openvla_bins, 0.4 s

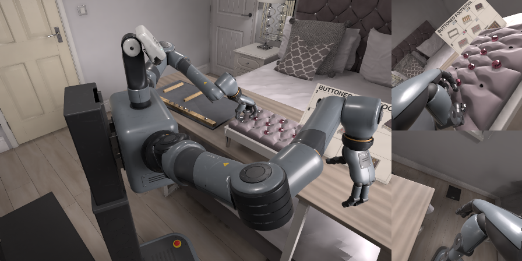R 411 139 713, -14 50 85, 35 83 -44, 96, tips 17 -13 122, 29 102 125, 6 107 124, -18 107 121. L 230 -56 1176, 2 82 57, -89 27 -36, 14, tips 16 -26 106, 26 -68 109, 6 -44 75, -13 -40 67. Base. Camera 767, -2 -83 -56

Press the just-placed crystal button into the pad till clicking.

128 128 128 128 128 128 255 128 128 128 128 128 128 128 128 128 128 128 128 127 120 123 128 128 128 42 129 128 129 128 128 128 128 128 128 128 128 128 128 128 128
